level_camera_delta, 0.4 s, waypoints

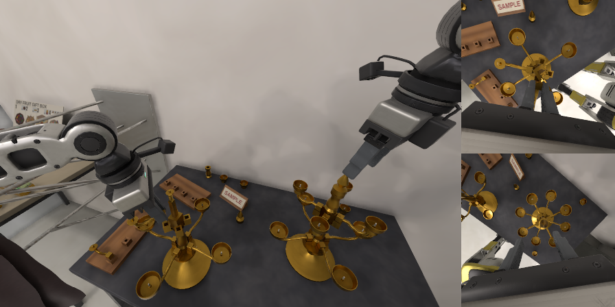R 237 189 256, -10 98 17, 86 0 51, 59. L -156 321 256, 24 97 10, 40 -1 -91, 13. Base. Head -11 33. Camera 558, 0 54 84, 100 0 0

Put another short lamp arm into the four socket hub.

R500500500500498500500 L500505499503500495487 B500500500
